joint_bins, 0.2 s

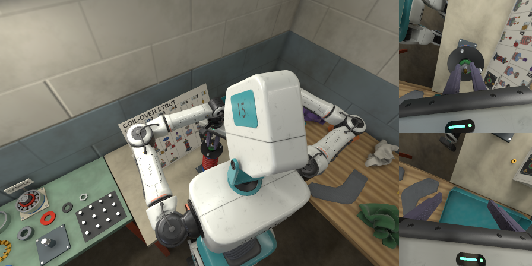R joints 98 82 -84 117 -83 102 -80, 361 -394 1028, 0 0 -100, 91 42 0, 128. L joints 102 3 -86 94 -78 93 -142, 362 -62 1041, 0 0 -100, 81 59 0, 25. Torso joints 388. Base. Camera -102 238 1856, 54 -27 -80, -42 -91 2

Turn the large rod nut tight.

128 128 128 128 128 128 128 255 128 128 128 128 128 128 125 28 128 128 128 128
